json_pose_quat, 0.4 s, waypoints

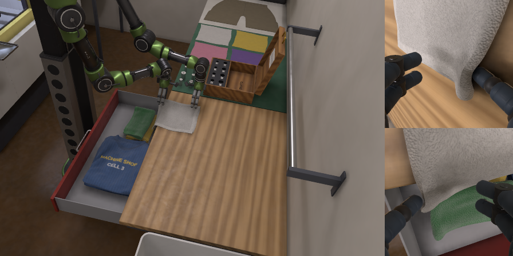R 398 92 850, 1 -29 -96, 0 -96 29, 59, tips 0 -39 146, 12 38 147, -12 37 147. L 590 91 858, 1 -70 -72, 0 72 -70, 56, tips 0 35 145, 12 -38 147, -12 -38 147. Base. Camera 780 -1331 2128, -9 70 -71, 97 22 9
{"right": {"position": [0.398, 0.092, 0.850], "rotation": [0.146, 0.989, 0.003, 0.004], "gripper": 0.059, "thumb": [0.000, -0.039, 0.146], "index": [0.012, 0.038, 0.147], "middle": [-0.012, 0.037, 0.147]}, "left": {"position": [0.590, 0.091, 0.858], "rotation": [0.003, -0.002, 0.927, -0.375], "gripper": 0.056, "thumb": [0.000, 0.035, 0.145], "index": [0.012, -0.038, 0.147], "middle": [-0.012, -0.038, 0.147]}, "base": [0.000, 0.000, 0.000]}

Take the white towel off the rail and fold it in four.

{"right": {"position": [0.395, 0.100, 0.882], "rotation": [0.146, 0.989, 0.019, 0.015], "gripper": 0.060, "thumb": [0.000, -0.038, 0.146], "index": [0.012, 0.038, 0.146], "middle": [-0.012, 0.038, 0.147]}, "left": {"position": [0.587, 0.120, 0.874], "rotation": [0.013, -0.017, 0.927, -0.374], "gripper": 0.090, "thumb": [0.000, 0.069, 0.142]}}
